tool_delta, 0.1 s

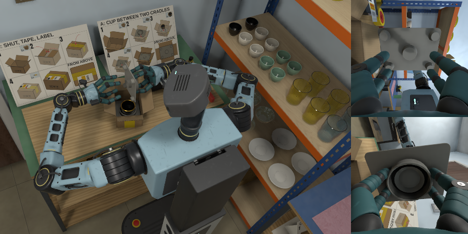R -56 1018 915, -88 0 -47, -6 -99 10, 65, tips 19 -41 131, 19 41 131, -19 40 131, -19 -41 131. L -127 1019 876, 88 0 48, 0 -100 0, 68, tips 19 42 131, 19 -42 131, -19 -42 131, -19 42 131. Base. Camera 1278, 10 80 59, 99 -12 0

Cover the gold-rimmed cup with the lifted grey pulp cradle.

R500500500500500500485t500506500i500491500m500492500r500508500 L500499505500500500478t500488500i500512500m500512500r500488500 B500500500
